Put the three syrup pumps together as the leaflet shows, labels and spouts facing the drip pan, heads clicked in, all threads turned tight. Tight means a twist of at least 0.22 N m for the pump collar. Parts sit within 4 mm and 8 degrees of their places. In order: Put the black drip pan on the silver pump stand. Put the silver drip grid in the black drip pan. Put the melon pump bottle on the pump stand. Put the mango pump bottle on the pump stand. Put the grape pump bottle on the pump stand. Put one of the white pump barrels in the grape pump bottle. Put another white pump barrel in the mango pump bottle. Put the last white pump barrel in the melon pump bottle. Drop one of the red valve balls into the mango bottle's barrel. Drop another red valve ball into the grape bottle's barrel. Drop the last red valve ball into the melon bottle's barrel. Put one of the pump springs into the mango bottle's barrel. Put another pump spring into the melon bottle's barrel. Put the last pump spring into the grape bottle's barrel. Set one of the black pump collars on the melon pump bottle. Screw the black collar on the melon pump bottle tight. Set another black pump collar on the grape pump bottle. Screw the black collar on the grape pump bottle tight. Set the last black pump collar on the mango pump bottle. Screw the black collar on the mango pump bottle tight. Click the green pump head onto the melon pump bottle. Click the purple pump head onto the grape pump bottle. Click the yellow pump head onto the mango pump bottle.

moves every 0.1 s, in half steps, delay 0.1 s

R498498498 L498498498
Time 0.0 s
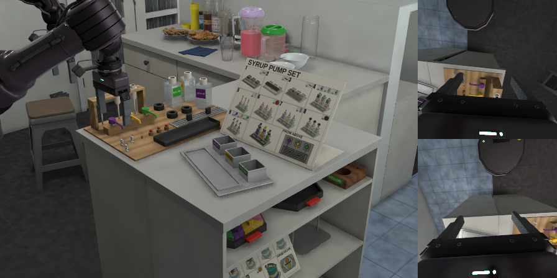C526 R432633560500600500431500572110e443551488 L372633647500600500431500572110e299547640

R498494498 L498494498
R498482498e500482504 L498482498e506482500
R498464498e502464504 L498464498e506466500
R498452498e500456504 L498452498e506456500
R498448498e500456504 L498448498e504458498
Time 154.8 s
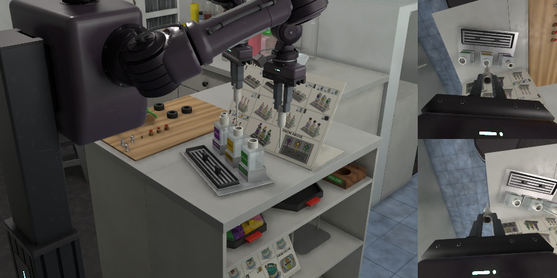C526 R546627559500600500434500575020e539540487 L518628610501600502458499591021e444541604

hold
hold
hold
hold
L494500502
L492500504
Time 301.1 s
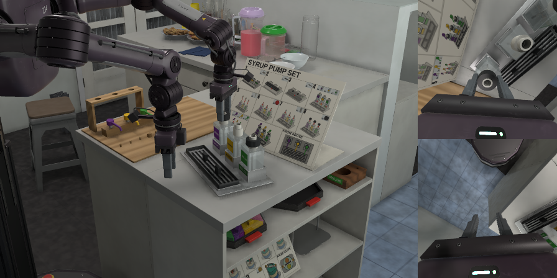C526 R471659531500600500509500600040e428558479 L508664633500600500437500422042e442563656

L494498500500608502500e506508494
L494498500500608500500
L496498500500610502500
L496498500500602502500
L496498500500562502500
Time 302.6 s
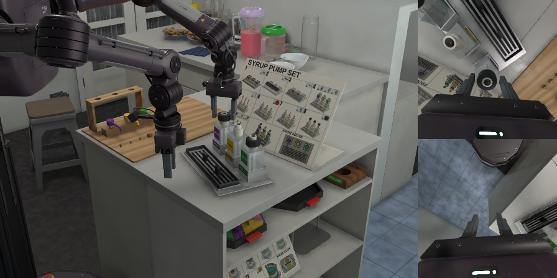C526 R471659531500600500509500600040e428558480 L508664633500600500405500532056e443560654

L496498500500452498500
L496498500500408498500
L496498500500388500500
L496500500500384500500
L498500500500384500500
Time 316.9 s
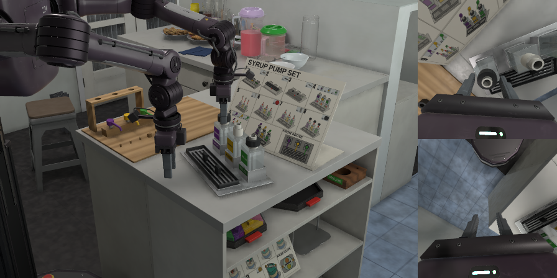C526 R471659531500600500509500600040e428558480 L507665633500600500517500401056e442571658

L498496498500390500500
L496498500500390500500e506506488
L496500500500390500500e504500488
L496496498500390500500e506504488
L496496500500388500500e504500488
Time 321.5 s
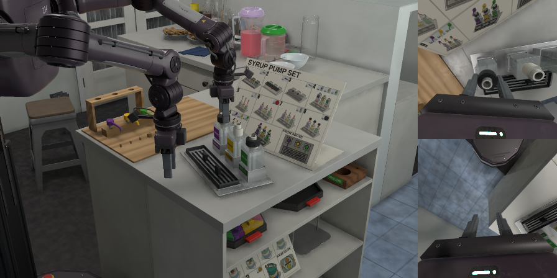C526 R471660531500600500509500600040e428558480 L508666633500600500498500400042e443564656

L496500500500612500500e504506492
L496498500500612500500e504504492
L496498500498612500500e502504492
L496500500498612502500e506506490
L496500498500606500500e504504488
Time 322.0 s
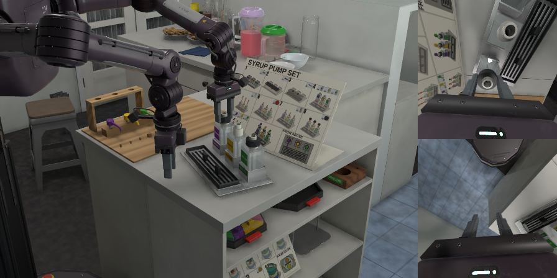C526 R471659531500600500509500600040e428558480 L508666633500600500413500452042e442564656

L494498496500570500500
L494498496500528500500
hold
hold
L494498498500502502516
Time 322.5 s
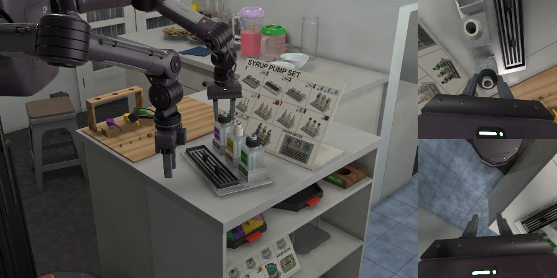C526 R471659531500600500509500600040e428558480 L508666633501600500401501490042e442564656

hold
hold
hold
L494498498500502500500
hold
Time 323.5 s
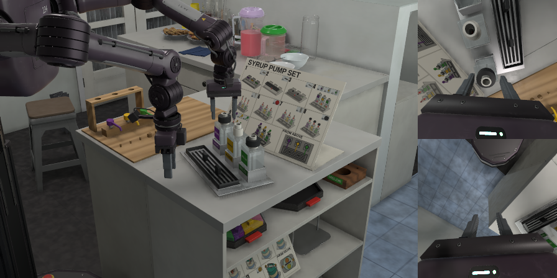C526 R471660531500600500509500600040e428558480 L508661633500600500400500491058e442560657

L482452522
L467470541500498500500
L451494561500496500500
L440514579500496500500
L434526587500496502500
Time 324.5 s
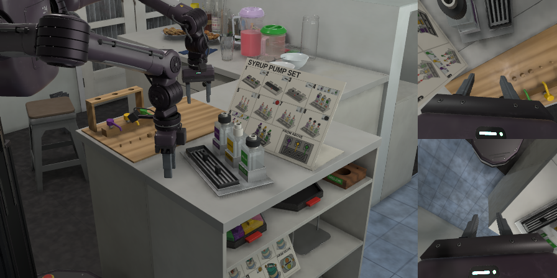C526 R471659531500600500509500600040e428557480 L481663669500600500401500485058e416561692

L430534591500496500500e433530545
L430532591500494500500
L430532591
L434530583500496500500
L440528575500496500500
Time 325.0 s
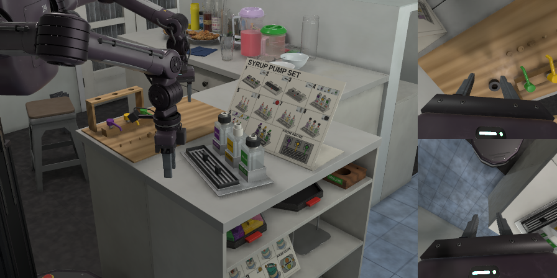C526 R471659531500600500509500600040e428558480 L463673694500600500402500481058e397567703

L455520557502496500500
L469512535
L484504518
L492500508
hold
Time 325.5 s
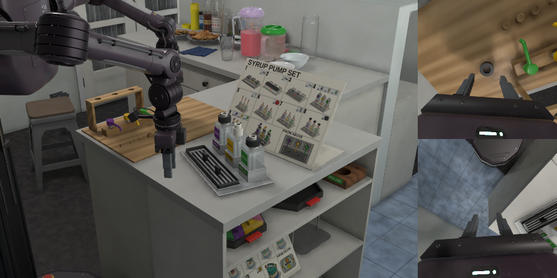C526 R471659531500600500509500600040e428558480 L454677706500600500402500478058e391568705

hold
hold
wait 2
L500498496
hold
hold
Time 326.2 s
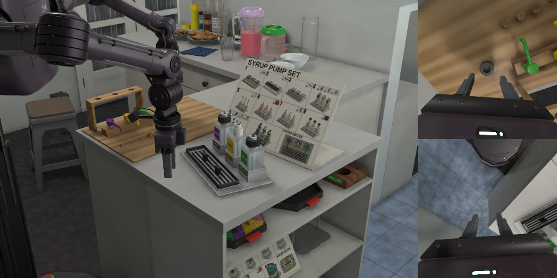C526 R471659531500600500509500600040e428558480 L454677706500600500402500478058e391568705

hold
L498506496500500500508
L500520494
L502540492
L502554492
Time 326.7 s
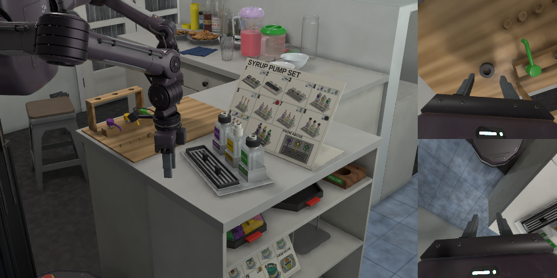C526 R471659531500600500509500600040e428558480 L455682705500600500402500478066e394569704

L500554494
L498546498
L496528500
L496510500
L498502498
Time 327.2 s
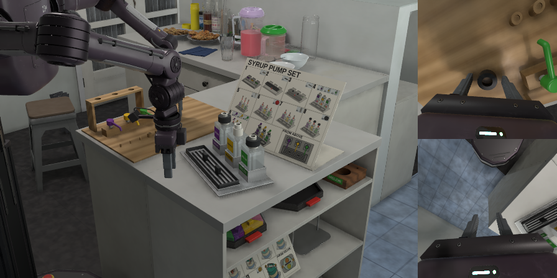C526 R471659531500600500509500600040e428558480 L455693705500600500402500478066e400572701

hold
L498500498
hold
hold
hold
L498496498500500500460
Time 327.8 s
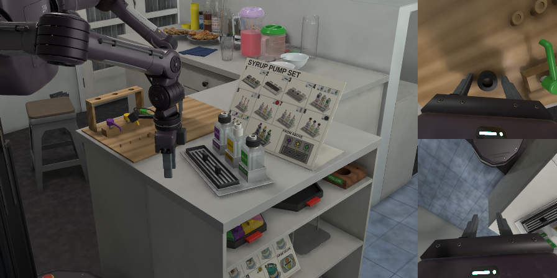C526 R471659531500600500509500600040e428558480 L455694705500600500402500478066e400572701

L498496498500500500460
L498498498500500500460
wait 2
L498496498500500500460
L498496498500500500460
L498498498500500500490
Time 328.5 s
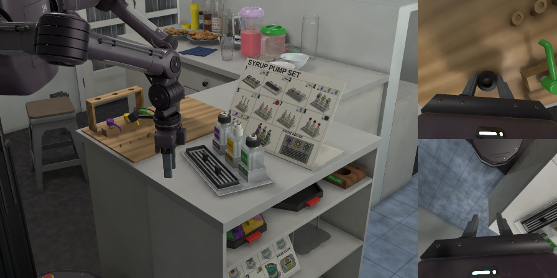C526 R471659531500600500509500600040e428558480 L455694704500600500402500478042e400572701

L498492498500500500490
L498484498500500500490
L498470496500498498500
L500452492500494498500
L506442478500480500500
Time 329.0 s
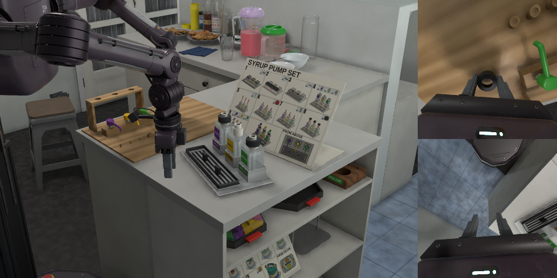C526 R471659531500600500509500600040e428558480 L455688704500600500403500476042e396570703

L515438456500462500500
L525440435502444502500
L534448413500424502500
L540454397500412500500
L540456393500406500500
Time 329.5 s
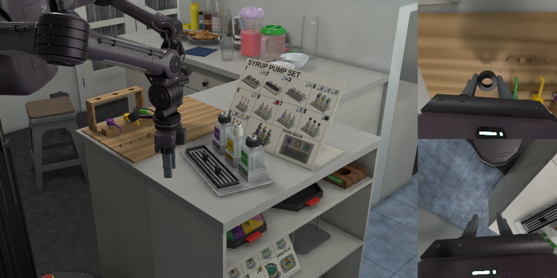C526 R471659531500600500509500600040e428558480 L463673685500600500432500426042e400568702

L540454391500404500500
L540456391500404500500e567492465
L538458397500408500500e567492461
L534462409500418500500e561494459
L525470429500436500500
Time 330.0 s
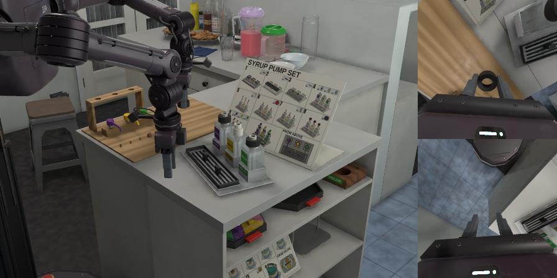C526 R471660531500600500509500600040e428558480 L474662657500600500512500401042e415567693

L517478452500458500500
L509488474500476500500e524492480
hold
hold
L496500500
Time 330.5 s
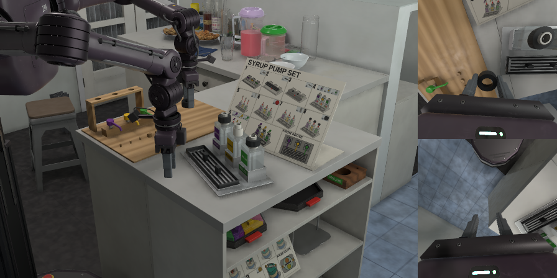C526 R471659531500600500509500600040e428557480 L477659650500600500532500405042e420565689

hold
B501498502
B504491509
B510481519
B515471529
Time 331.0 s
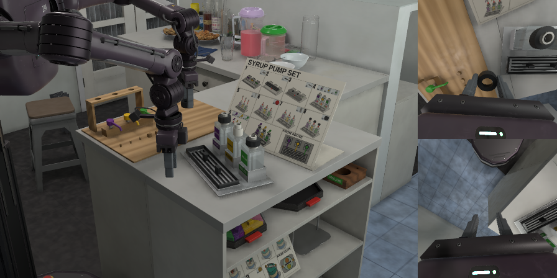C526 R474659532501600499506501600040e433558478 L476659651500600500535500406042e418566687

B520462537
B523455544
B527450551
B530446555
B531443558
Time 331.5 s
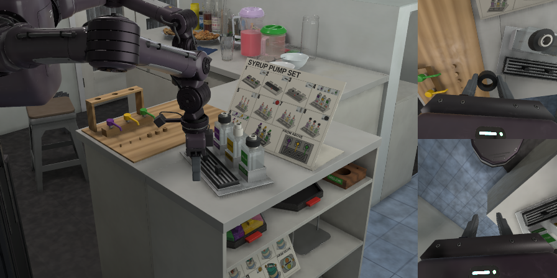C526 R493659528500600500489500599040e462558469 L475659645500600500551500414042e411566672

B531442559
B531443558
B530446555
B528450551
B524456545
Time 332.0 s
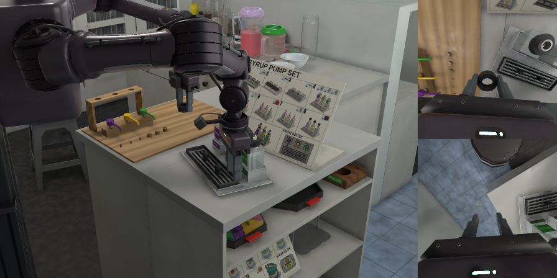C526 R518660529500600500468500595040e499558465 L474659640500600500568500427042e406566653

B519463538
B515471530
B510480520
B505490510
hold
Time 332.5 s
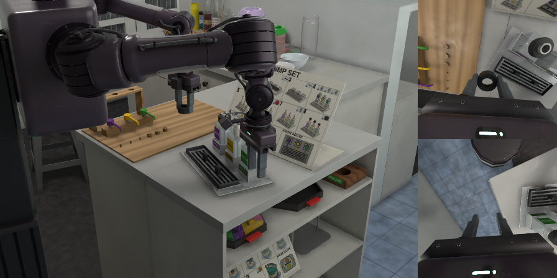C526 R529660531500600500459500591040e516557466 L475659637500600500575501434042e404565643

hold
hold
hold
hold
hold
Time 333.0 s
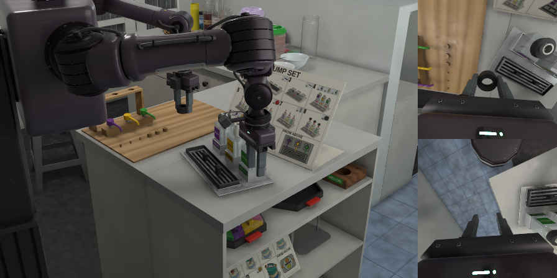C526 R528659532500600500459500591040e516557466 L474659638500600500575500434042e405566644

hold
hold
hold
L500498496500498500500
L508496490500492500500e518494496
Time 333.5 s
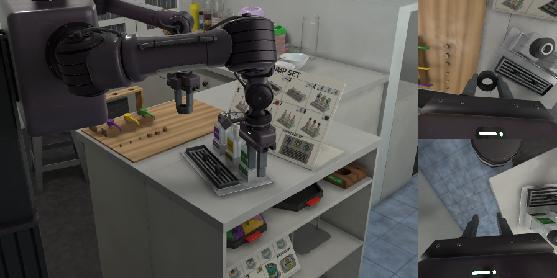C526 R528659532500600500459500591040e516557466 L474659638500600500575500434042e405566644

L520492484500482500500e532484493
L541486473500466500500e548488489
L559484459502450500500e566484481
L573482447502438500500e583482472
L583476444502430498500e587482464
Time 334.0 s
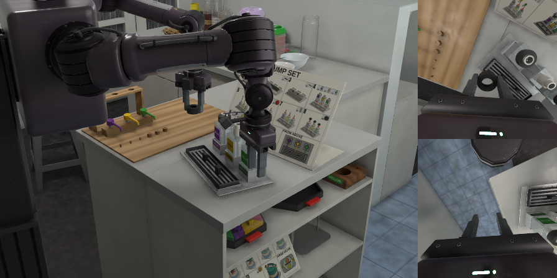C526 R528660532500600500459500591040e516558466 L487656629500600500594500466042e418561639

L585474442500426498500e591480454
L585476442500426500500e591486446
L585476444500426500500e589488438
L583478444500426498500e585494432
L575478448502432498500e575492430
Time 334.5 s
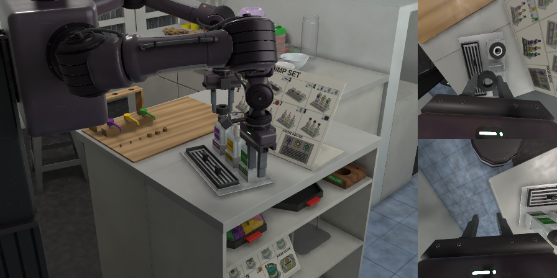C526 R528659532500600500459500591040e516557466 L511650614500600500594500535042e441557625

L561482455502444500500e563500433
L545484469500460498500e545504449
L526490481500474498500e529502465
hold
L500498500
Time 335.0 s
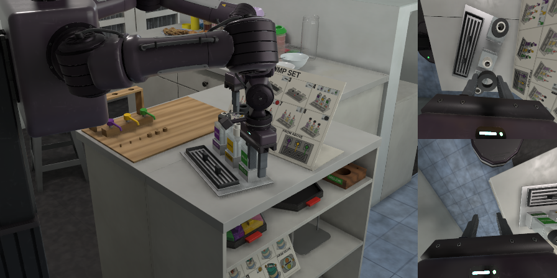C526 R528659531500600500459500591040e516557466 L522647606500600501577500564042e451556614

L496500500498500500500
hold
L496498500
hold
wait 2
L494500502
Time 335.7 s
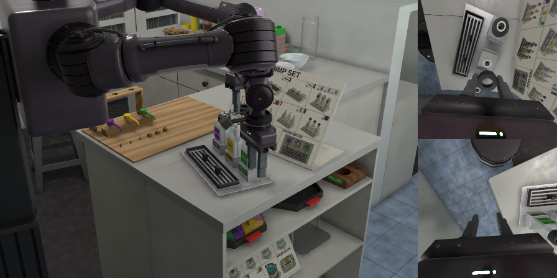C526 R528659531500600500459500591040e516557466 L522647606500600500577500564042e451556614

hold
hold
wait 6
L494502504
L488506508
L482516512
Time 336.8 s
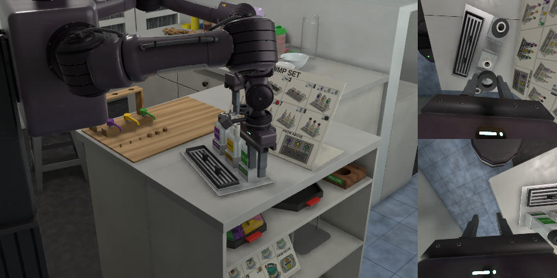C526 R528659531500600500459500591040e516557466 L522648607500600500577500564042e450556615

L480526516
L482536514
L488540508
L492538504
L496534500
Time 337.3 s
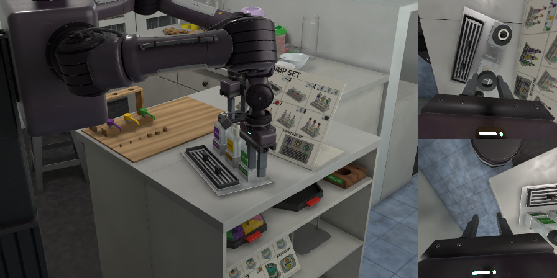C526 R528659532500600500459500591040e516557466 L518657610500600500577500564042e449561618

L498524498
L496518500
L496512500
L496508498
L498504498
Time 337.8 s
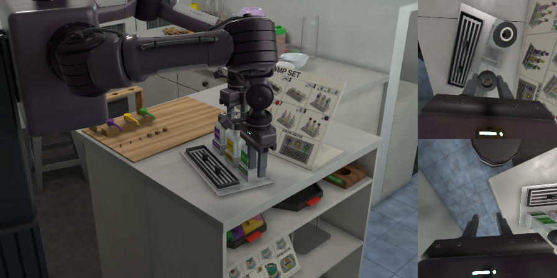C526 R528659532500600500459500591040e516557466 L518662611500600500577500564042e449564617

L498506500
hold
hold
L496502500
L496498500
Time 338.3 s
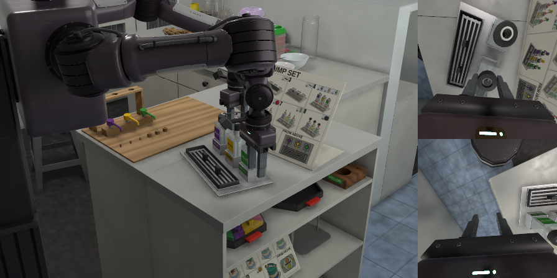C526 R528659531500600500459500591040e516557466 L518663611500600500577500564042e449564617

L496496500
L496496498
L496498498
L496502498
L496504500
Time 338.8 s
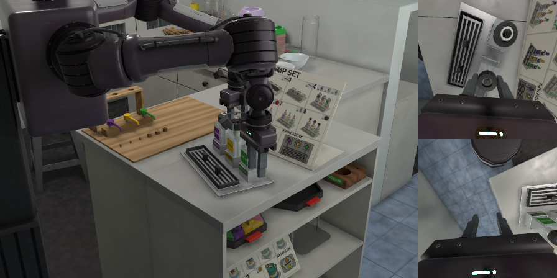C526 R528659531500600500459500591040e516557466 L518663610500600500577500564042e449564617

L498504500
hold
hold
hold
L496498500502548500500
L496498498500596500500e510480486
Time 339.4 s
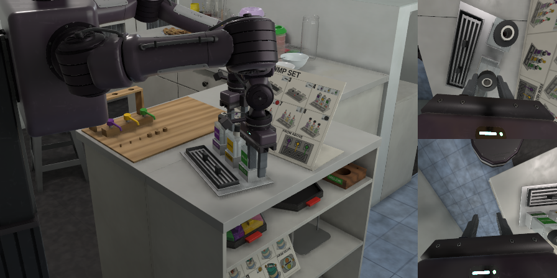C526 R528659532500600500459500591040e516557466 L518663611500600500580500561042e450564617

L498498498500612500500
L498498498500614500500e508486488
L496498498500614500500e506500492
L494498498500614500500e504504496
L494498498500614502500e506510494
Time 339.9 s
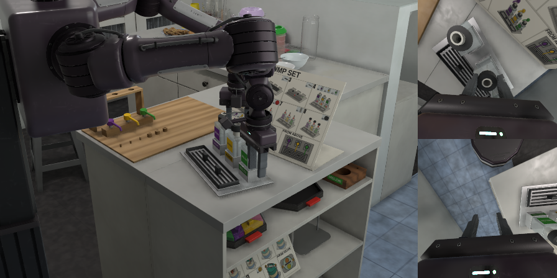C526 R528659531500600500459500591040e516557466 L519664610501600501591500460042e450560616

L496500498500614502500
L496500498498614502500e508504490
L496498498500616502500e506508494
L496498500500616502500e506510496
L496498500500616502500e508506492
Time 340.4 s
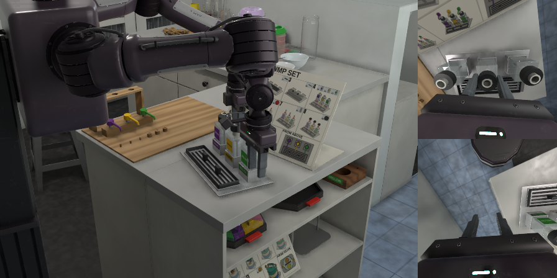C526 R528660531500600500459500591040e516557466 L519664610501600500507500400042e450561616

L496498500500614500500e506504492
L496498500500614500500e508506488
L496498500500614502500e510506488
L496498500500616502500e510504488
L496498500502616500500
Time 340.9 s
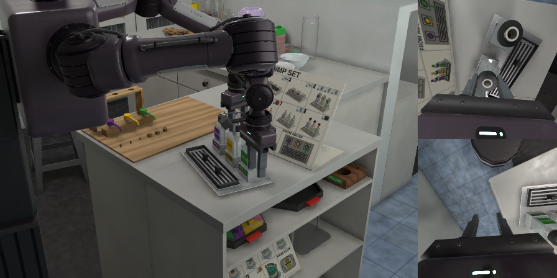C526 R528659531500600500459500591040e516557466 L519664610500600499415499447042e451560615

L496498500502606500500
L496498500500566500500
L496498500500524500500
hold
hold
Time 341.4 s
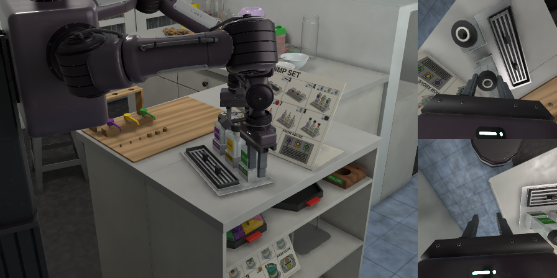C526 R528659531500600500459500591040e516558466 L519664610500600499400500508042e451557614

L496498502500500500514
hold
hold
L498498500
hold
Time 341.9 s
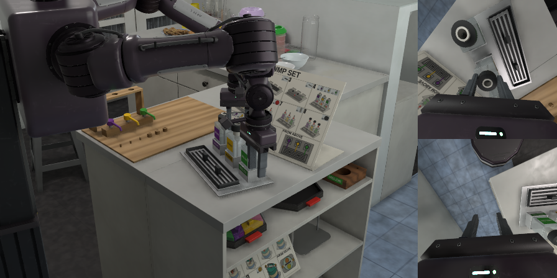C526 R528659531500600500459500591040e516558466 L519664610500600499400500508050e451557614

hold
L496498500
hold
L496498500500474500500
L496498498500426500500
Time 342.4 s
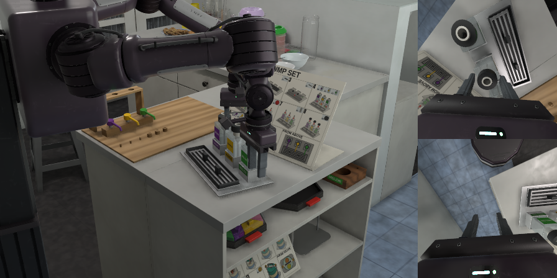C526 R528659531500600500459500591040e516558466 L519664610500600499400500500056e451558614

L496498498500394500500
L496500500500386500500
L498500500500384500500
L498498498500384500500
L496498498500384500500
